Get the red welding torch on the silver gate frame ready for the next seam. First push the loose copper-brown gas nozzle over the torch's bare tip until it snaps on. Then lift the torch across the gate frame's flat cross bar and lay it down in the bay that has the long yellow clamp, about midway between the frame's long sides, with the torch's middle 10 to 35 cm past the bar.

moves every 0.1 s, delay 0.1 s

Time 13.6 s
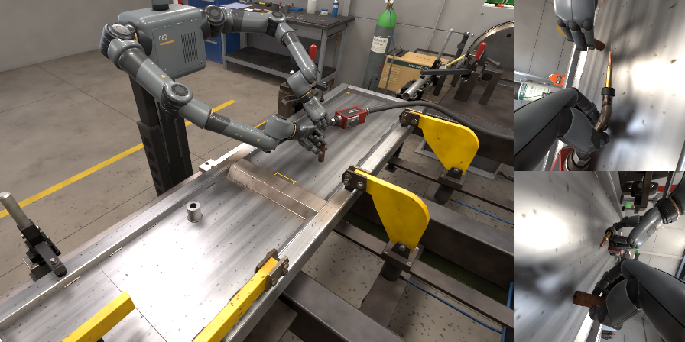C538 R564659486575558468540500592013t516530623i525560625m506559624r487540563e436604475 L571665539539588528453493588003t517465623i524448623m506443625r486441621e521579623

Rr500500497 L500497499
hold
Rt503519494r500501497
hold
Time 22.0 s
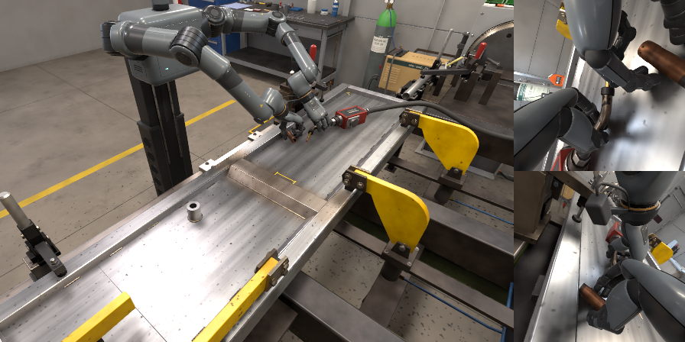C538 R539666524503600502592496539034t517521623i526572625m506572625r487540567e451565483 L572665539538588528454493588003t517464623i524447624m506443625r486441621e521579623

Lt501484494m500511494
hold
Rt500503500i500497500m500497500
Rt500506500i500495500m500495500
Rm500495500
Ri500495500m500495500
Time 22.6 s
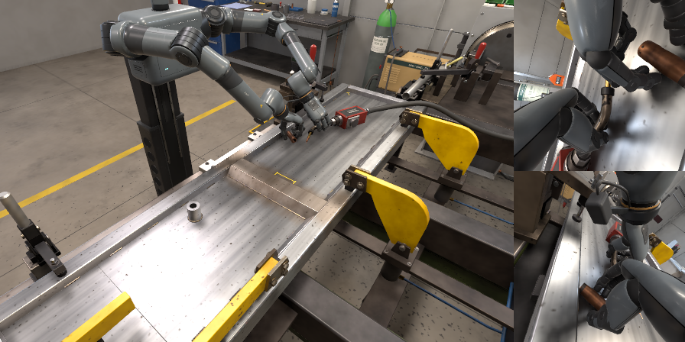C538 R539666524503600501592497539028t516524624i525569625m506568625r487540567e451565483 L572665539539588528454493588003t517464623i524447624m506443625r486441621e521579623

Rt500504500i500495500m500495500
Rt500504500i500495500m500495500
Rt500505500i500495500m500495500
Rt500505500i499495500m500495500
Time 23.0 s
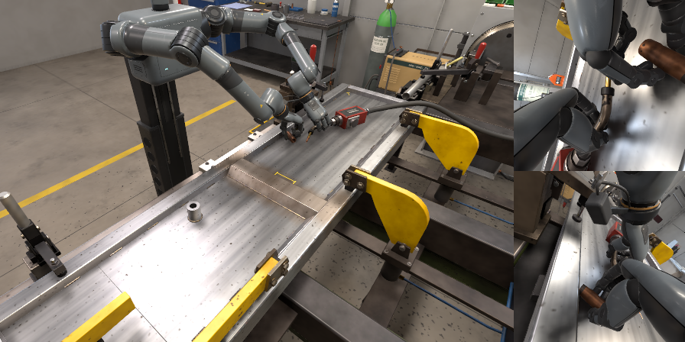C538 R539666524503600501592497539019t516527624i525563625m506563625r487540567e451565483 L572665539539588528454493588003t517464623i524447624m506443625r486441621e521579623

Rt501501500i500499500m500495500
Rt501506499i500498499m500498499
Rt501513496i500495498m500496497r500500498 L499498500
Rt502520494i499491497m500493496r500500497
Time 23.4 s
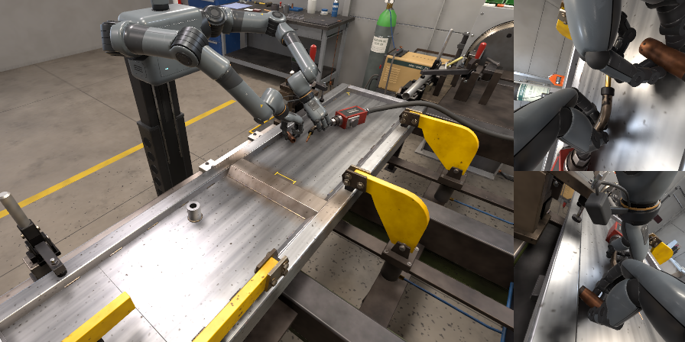C538 R539666524503600501592497539016t516529624i525561625m506560624r487540566e451565483 L572665539539588528454493588003t517464623i524447624m506443625r486441621e521579623

Rt502520494
Ri499490497m500491496r500500497
Rr500500497
hold
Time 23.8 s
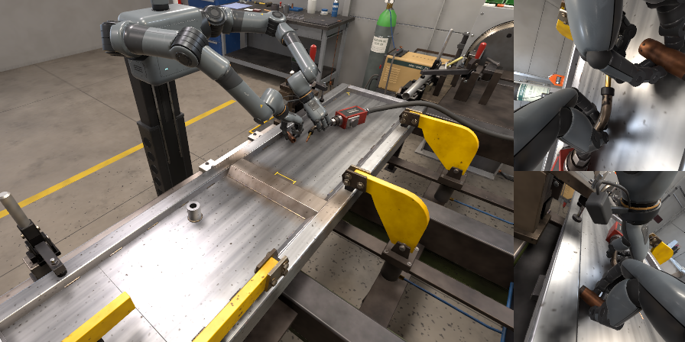C538 R539666524503600501592496539015t516529623i525561625m506560624r487540562e451565483 L572665539539588528454493588003t517464623i524447624m506443625r486441621e521579623

R499501500i499491497r500500497
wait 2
Rr500501498
hold
R499497497
R499493494500499500500r500501499
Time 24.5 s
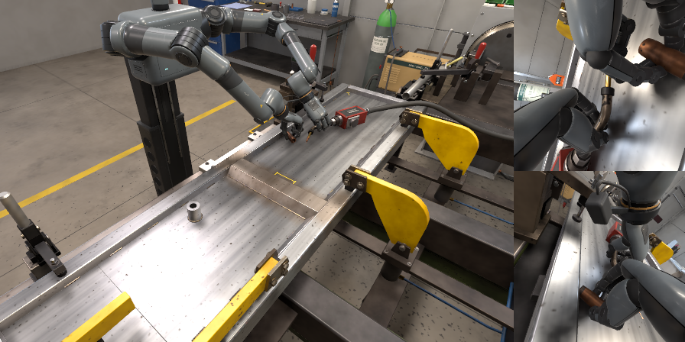C538 R539666524503600502592497539015t516529623i525561625m506560624r487541558e451565483 L572665539539588528454493588003t517464623i524447624m506443625r486441621e521579623

R498489488500496500500
R496489484499492500500
R493493480499487500500r500501499
R491497478499483501500
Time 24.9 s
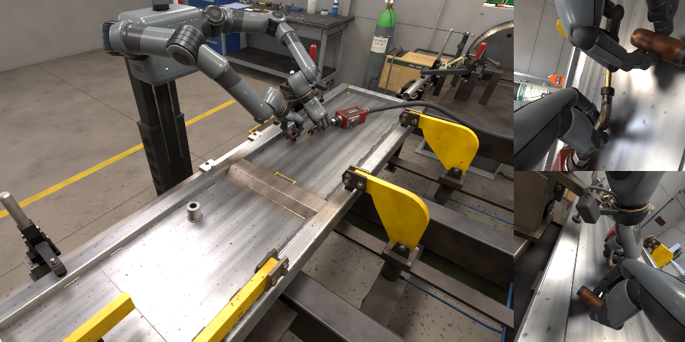C538 R538663519503600501588497547015t516529623i525561625m506560624r487542557e448564478 L572665539538588528454493588003t517464623i524447624m506443625r486441621e521579623

R490499476499482501500
R489500476499481501500
R489500476499481502500
R489499477499481502500
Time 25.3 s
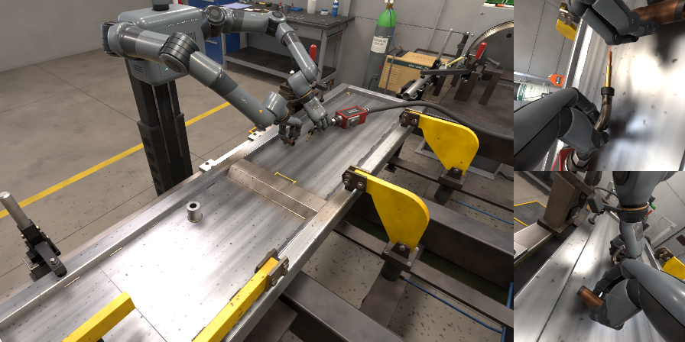C538 R534662508502600500572499570015t516529623i525561625m506560624r486543556e444568472 L572665539538588528454493588003t517464623i524447624m506443625r486441621e521579623

R489500476499481501500
R489500476499481501500
R489500476499481502500
R490499477499481502500
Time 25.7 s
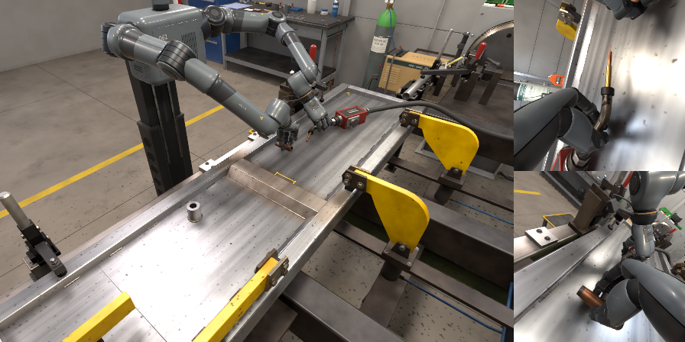C538 R529662498501600498549501587015t516529623i525561625m506560624r486543556e443573470 L572665539538588528454493588003t517464623i524447624m506443625r486441621e521579623

R490500478499481501500
R491500478498482501500e502520506
R492503482498485501500e503522508
R493506486499488501500e502524510
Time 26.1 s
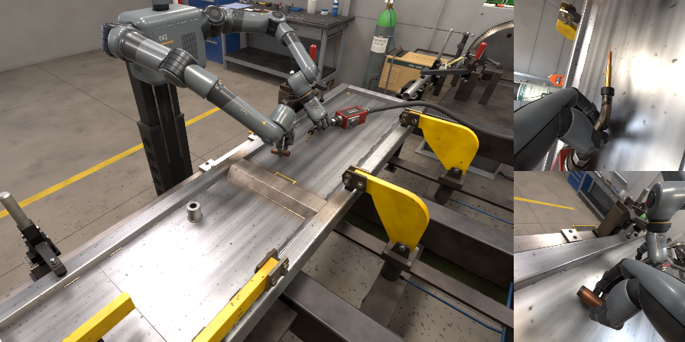C538 R526663488500600496524503597015t516529623i525561625m506560624r486543556e444580473 L572665539539588528454493588003t517464623i524447624m506443625r486441621e521579623

R495508492500493501500e502522511
R498508496500497501500e500517510
R499505499e500509507
R499501501499500500500e500503501
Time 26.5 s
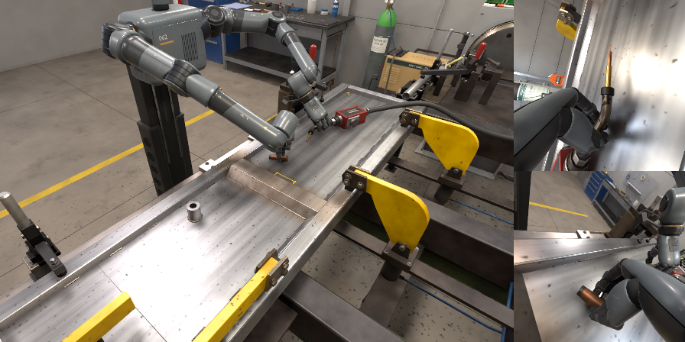C538 R524666485499600496515504599015t516529623i525561624m506560624r486543556e445588477 L572665539538588528454493588003t517464623i524447624m506443625r486441621e521579623

R499500501e498500499 Lt501485495i500503499r501506498
hold
hold
Rt502514496i499493498m500494498
